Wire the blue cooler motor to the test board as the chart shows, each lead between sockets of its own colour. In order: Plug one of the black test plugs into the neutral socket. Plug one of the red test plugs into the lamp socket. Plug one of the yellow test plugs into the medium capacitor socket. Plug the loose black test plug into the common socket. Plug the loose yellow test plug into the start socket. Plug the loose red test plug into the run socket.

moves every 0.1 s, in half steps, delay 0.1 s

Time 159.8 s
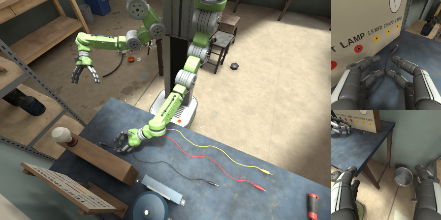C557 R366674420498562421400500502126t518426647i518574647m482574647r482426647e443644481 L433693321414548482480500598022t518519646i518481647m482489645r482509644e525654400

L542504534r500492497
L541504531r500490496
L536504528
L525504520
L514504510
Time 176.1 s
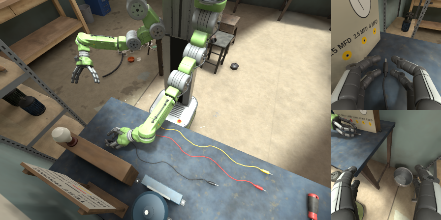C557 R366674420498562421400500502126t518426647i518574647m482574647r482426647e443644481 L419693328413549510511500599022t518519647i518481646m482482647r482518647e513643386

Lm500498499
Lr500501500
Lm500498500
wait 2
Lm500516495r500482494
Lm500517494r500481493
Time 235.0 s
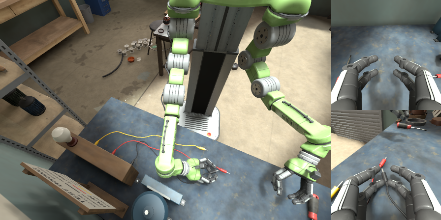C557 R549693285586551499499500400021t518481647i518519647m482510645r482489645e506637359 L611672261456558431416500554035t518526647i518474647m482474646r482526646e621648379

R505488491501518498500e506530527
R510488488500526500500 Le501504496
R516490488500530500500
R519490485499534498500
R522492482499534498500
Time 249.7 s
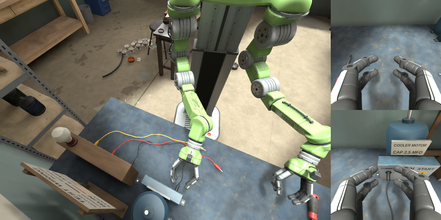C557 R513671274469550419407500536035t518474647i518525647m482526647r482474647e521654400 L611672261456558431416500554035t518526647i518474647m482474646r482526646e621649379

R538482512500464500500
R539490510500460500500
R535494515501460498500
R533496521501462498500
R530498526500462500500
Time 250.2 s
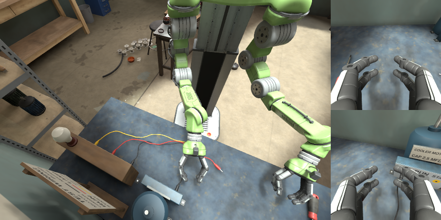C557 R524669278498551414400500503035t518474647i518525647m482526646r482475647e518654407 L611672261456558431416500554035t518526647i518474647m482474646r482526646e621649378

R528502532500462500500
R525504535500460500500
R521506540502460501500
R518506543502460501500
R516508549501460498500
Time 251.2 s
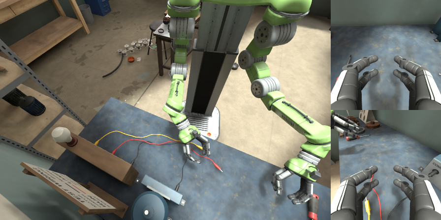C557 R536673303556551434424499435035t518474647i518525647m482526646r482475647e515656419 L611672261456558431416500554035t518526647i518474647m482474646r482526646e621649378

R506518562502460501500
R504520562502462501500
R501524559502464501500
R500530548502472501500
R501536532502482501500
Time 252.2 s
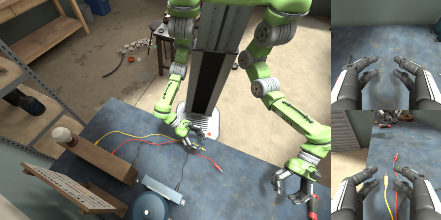C557 R537683319573552456448500414035t518474647i518525647m482526646r482475647e514657420 L611672261456558431416500554035t518526647i518474647m482474646r482526646e621649378

hold
R502506501t500505500i500495500m500495500r500505500
R504516499
R505528497t500505500i500495500r500505500
R504536499t500501500m500499500r500502500
R502536501t500509497i500486495m500487496r500513495
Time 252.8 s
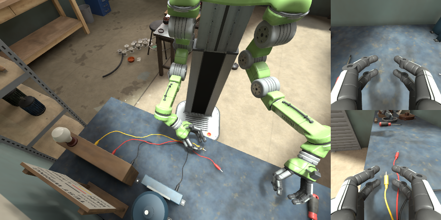C557 R538689318573552456449500414025t518480646i518520647m482521646r482480647e514659420 L611672261456558431416500554035t518526647i518474647m482474646r482526646e621649378

R501530502t500501500i500499500m500498500r500501500
R499518502t500506498i500491497m500491497r500509497
R499508502t500497502i500505502m500504502r500495502
R499504502502500501500m500504502
Ri500506502r500494502
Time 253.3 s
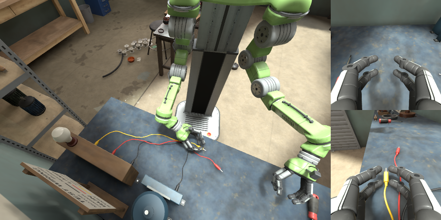C557 R538693318573552456449500414017t518482646i518516646m482515645r482485645e514660420 L611672262456558431416500554035t518526647i518474647m482474646r482526646e621649378

Ri500503501m500505502r500494503
Rm500506502r500493503
Rm500507502
R501506502m500499501r500501501
Rm500481491r500519491
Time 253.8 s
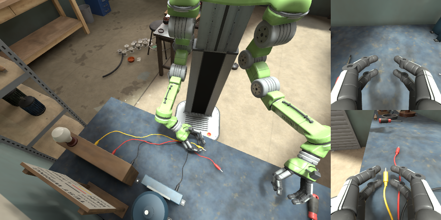C557 R538692318573552456449500414021t518481647i518519647m482517646r482484646e514660420 L611672261456558431416500554035t518526647i518474647m482474646r482526646e621649378

Rm500480491
Rm500485493r500516493
Rm500492497r498508497
Rr498507498
Rr497506498
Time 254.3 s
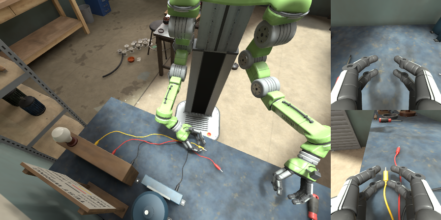C557 R538693318573552456449500414021t518481647i518519647m482509643r482490643e514660420 L611672261456558431416500554035t518526647i518474647m482474646r482526646e621649378

Rr497505499
Rm501493497r497505499
Rm501494498r496504499
Rm501494498r496503499
Rm502494498r496503499
Rm502495498r495502500
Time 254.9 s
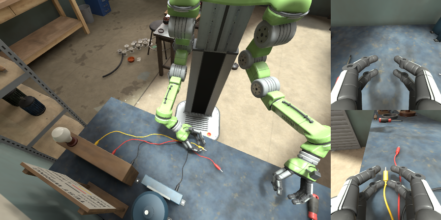C557 R538693318573552456449500414021t518481647i518519647m482508643r482490643e514660420 L611672261456558431416500554035t518526647i518474647m482474646r482526646e621649378

Rm500493499r500508499
Rm500482490r500518490
hold
hold
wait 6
R499488502
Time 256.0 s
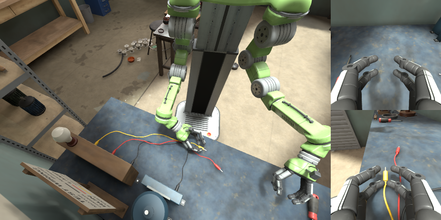C557 R538693318573552456449500414021t518481647i518519647m482508643r482490643e514660420 L611672261456558431416500554035t518526647i518474647m482474646r482526646e621649378

R498472499500504500500
R491454487500514500500
R482448476500526500500
R474452467498534499500
R471464466498538499500
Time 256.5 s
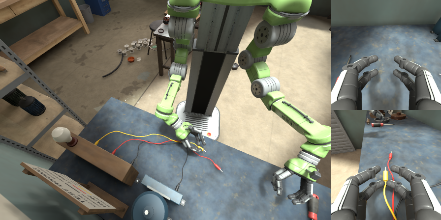C557 R534682312563552443433500426021t518481647i518519647m482508643r482490643e514658422 L611672261456558431416500554035t518526647i518474647m482474646r482526646e621649378

R466474467500540500500
R464478468500540500500
R461480469500540500500
R460482473500540500500
R460486475498540501500
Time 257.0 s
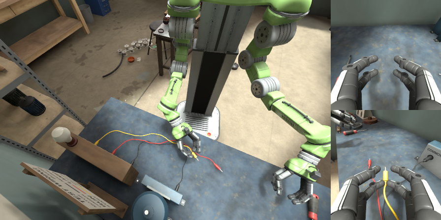C557 R525677303542553426413501451021t518481647i518519647m482508643r482490643e515657424 L611672261456558431416500554035t518526647i518474647m482474646r482526646e621649378

R458488479498540501500
R456488480500540500500
R453490482500540500500
R452494485499540502500
R453496490499540502500
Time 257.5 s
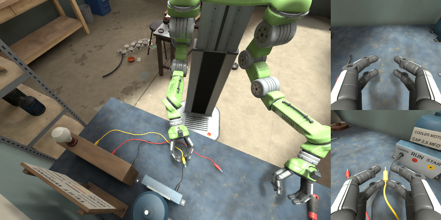C557 R511675297510552415401500489021t518481647i518519647m482508643r482490643e516656425 L611672261456558431416500554035t518526647i518474647m482474646r482526646e621649378

R452498492500540500500
R452500494500540500500
R449500495500540500500
R451502497499540502500
R452506500499538502500
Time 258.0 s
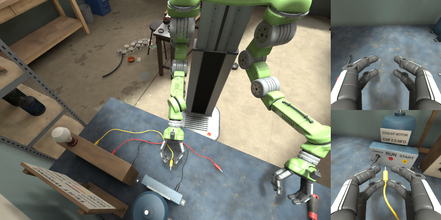C557 R498675295483552417402500521021t518481647i518519647m482508643r482490643e516655423 L611672261456558431416500554035t518526647i518474647m482474646r482526646e621649378

R452506500500538500500
R456510493500532500500
R461516484500526500500
R471520479
R482518478500506500500
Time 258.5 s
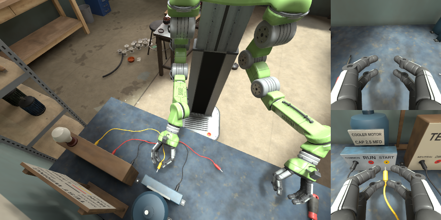C557 R487678292463552423410501544021t518481647i518519647m482508643r482490643e516656416 L611672261456558431416500554035t518526647i518474647m482474646r482526646e621649378

R490512486
R495504494
hold
hold
hold
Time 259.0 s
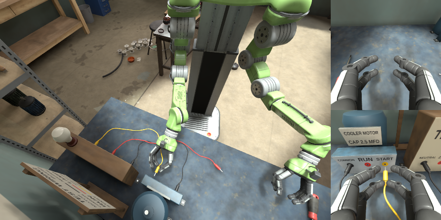C557 R486680290462552424411500545021t518481647i518519647m482508643r482490643e515657414 L611672261456558431416500554035t518526647i518474647m482474646r482526646e621649378

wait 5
R499498496
R497496491
R495498490
R494502492
R495504494
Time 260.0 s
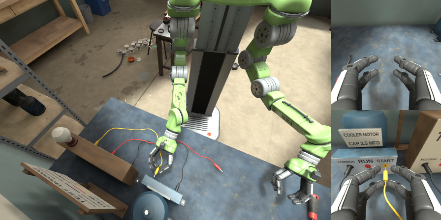C557 R485680287462552424411500545021t518481647i518519647m482508643r482490643e515656412 L611672261456558431416500554035t518526647i518474647m482474646r482526646e621649378

R495506494
R495506494
R495504494
R496498493
R495494490
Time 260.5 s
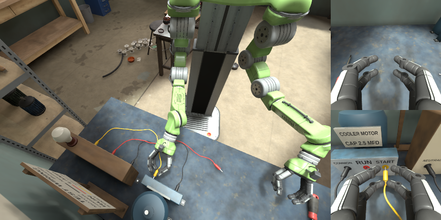C557 R484682286462553424411500545021t518481647i518519647m482508643r482490643e515656410 L611672261456558431416500554035t518526647i518474647m482474646r482526646e621649378

R493492488
R490494484
R490498484
R491496483
R488498478
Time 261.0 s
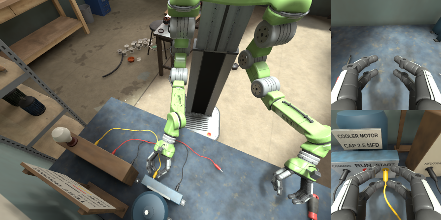C557 R483681283462553424411500545021t518481647i518519647m482508642r482490642e514656407 L612672262456557431416500554035t518526647i518474647m482474646r482526646e621649378

R486498477
R487498479
R490498484
R494498492
R498498499
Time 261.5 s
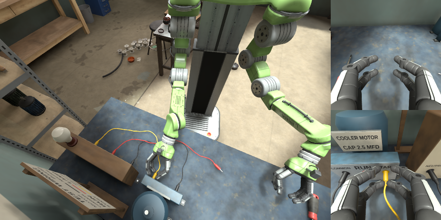C557 R483681282462553424411500545021t518482647i518518646m482509642r482490642e514656406 L612672262456557431416500554035t518526647i518474647m482474646r482526646e621649378

R501498504
R503498509
hold
hold
hold
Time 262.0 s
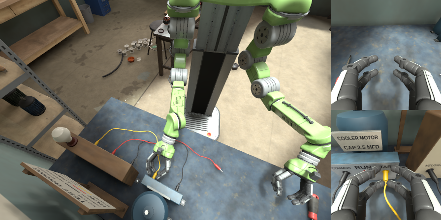C557 R483681283462552424411500545022t518481647i518519647m482508643r482490642e514656407 L611672261456558431416500554035t518526647i518474647m482474646r482526646e621649378

hold
Rt500498500i500502500m500507503r500491504
Rt500493500i500507500m500521505r500480505
Rm500525505r500477505
Ri500505500m500517502r500486502
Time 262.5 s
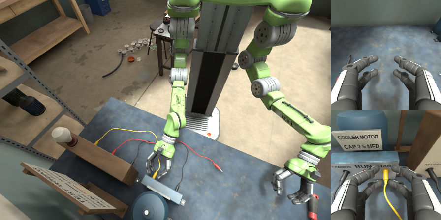C557 R483681283462552424411500545032t518476647i518524647m482523647r482476647e514656408 L611672261456558431416500554035t518526647i518474647m482474646r482526646e621649379

Rm500504500r500498500
Rm500497499r500503499
R499498502
R500486506
R507472511500498500500m500498500r500501500
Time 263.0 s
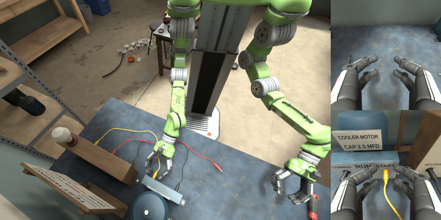C557 R483680284462552424411500545035t518474647i518526647m482527647r482473647e514656408 L611672261456558431416500554035t518526647i518474647m482474646r482526646e621649379

R523454515499492502500m500499500r500501500
R540446519499484502500
R555456513500474500500
R564474503500466500500
R568488498498462499500
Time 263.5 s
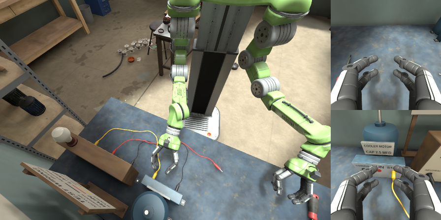C557 R497669286478552417403500525035t518474647i518526647m482526647r482474647e515654413 L611672261456558431416500554035t518526647i518474647m482474646r482526646e621649378

R572494497498462499500
R573498501500462500500
R576500504500460500500
R577504509498460499500
R578508511499460498500
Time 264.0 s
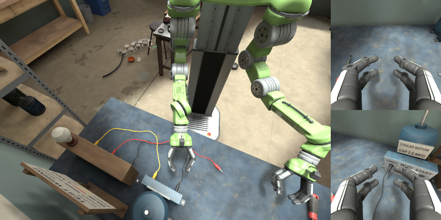C557 R518670287508551414400499491035t518474647i518526647m482526647r482474647e516654415 L611672261456558431416500554035t518526647i518474647m482474646r482526646e621649378

R578512513499462498500
R577512515500462500500
R578514520500460500500
R577516521498460499500
R574520525499462498500
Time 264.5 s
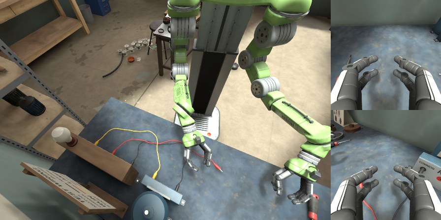C557 R537673290534551421408499460035t518474647i518526647m482526647r482474647e516655416 L611672261456558431416500554035t518526647i518474647m482474646r482526646e621649378

R572522526501462498500
R566524524501464498500
R558530522500468500500
R543532511500478500500
R529532502
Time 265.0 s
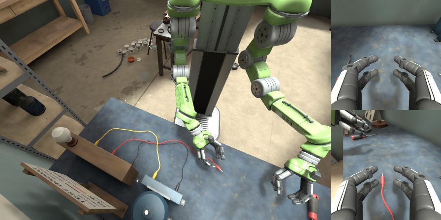C557 R554680296555551433423499436035t518474647i518526647m482526647r482474647e517657415 L611672261456558431416500554035t518526647i518474647m482474646r482526646e621649378

R513522498501496498500
R504512499
R500502500
hold
hold
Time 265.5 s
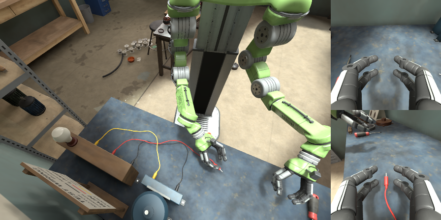C557 R556684295556550434424500435035t518474647i518526647m482526647r482474647e517658413 L611672261456558431416500554035t518526647i518474647m482474646r482526646e621649378

hold
R500506500t500506500i500495500m500495500r500505500
R502514499
R502526499t500506500i500495500m500495500r500505500
R502534499498500499500t500505498i500494498m500494498r500506498
R502534501t500513496i500482494m500482494r500518494
